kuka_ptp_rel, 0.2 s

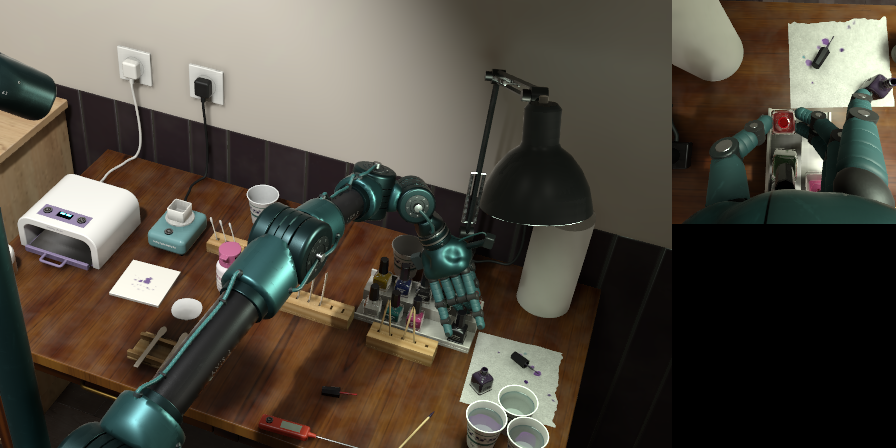R joints -35 70 41 54 46 119, 787 278 71, 43 -39 -81, -67 -74 1, 26, tips 0 -23 144, 35 84 143, 12 21 146, -12 21 147, -35 84 143. Camera -64 -776 1299, 35 69 -63, 91 -41 6

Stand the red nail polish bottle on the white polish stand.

PTP_REL {A1 0.00, A2 0.09, A3 0.26, A4 -0.29, A5 -0.21, A6 0.40}
GRIP(11.5)
